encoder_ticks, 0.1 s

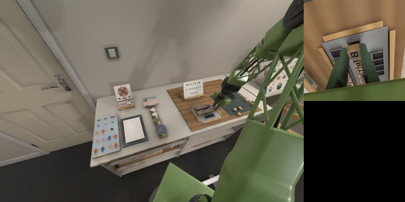R joints -6 35 120 0 25 -132, 729 74 41, 0 0 -100, -67 -74 0, 23. Torso joints 565. Base. Camera 9 237 687, 59 36 -73, 52 -85 0
1977,2452,3410,2050,2332,546,23,565,0,0,2048

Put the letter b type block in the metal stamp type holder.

1977,2459,3412,2049,2322,546,0,565,0,0,2048
